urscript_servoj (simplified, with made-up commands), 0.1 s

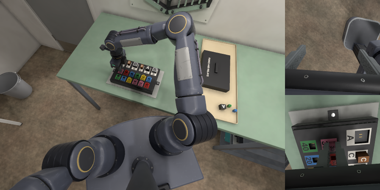R joints 1 69 37 77 -62 66 2, 529 -6 69, 0 0 -100, 83 -56 0, 11. L joints -7 -31 -33 106 -34 91 -20, 171 461 356, 0 0 -100, 10 -99 0, 110. Torso joints 575. Base. Head -15 66. Camera 28 -14 745, 39 -11 -91, -26 -97 0
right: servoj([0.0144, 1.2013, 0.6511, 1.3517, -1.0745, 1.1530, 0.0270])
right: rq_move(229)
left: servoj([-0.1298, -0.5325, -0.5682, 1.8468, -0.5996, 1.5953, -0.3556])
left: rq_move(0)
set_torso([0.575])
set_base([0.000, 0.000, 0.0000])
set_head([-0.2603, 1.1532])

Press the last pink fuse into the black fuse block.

right: servoj([0.0163, 1.2321, 0.6318, 1.3422, -1.0884, 1.1272, 0.0271])
right: rq_move(255)
left: servoj([-0.1311, -0.5289, -0.5688, 1.8445, -0.5984, 1.5956, -0.3550])
